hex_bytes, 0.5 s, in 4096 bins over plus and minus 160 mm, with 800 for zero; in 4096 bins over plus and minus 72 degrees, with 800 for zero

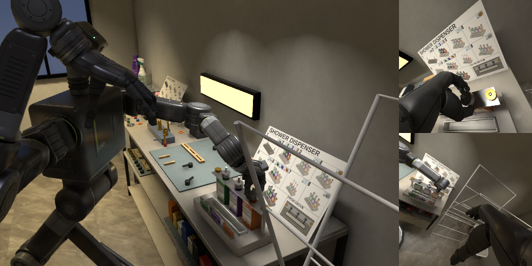R -158 188 548, 0 100 0, 97 0 24, 96, tips 15 -12 123, 21 106 124, 4 106 125, -13 107 122, -28 104 102. L 169 567 856, 1 100 0, -70 1 -71, 34, tips 15 -22 124, 24 -70 126, 6 -72 125, -10 -40 66, -21 -39 59. Base. Camera 736, -1 37 93, 100 2 0

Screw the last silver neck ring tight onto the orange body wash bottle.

8088027FE8008008000008008008008008008008008008008008008008008008007F980480A7FD802819DE28226BD79B7E98AB7CE7F489A7C78018007E48088067E2800800800
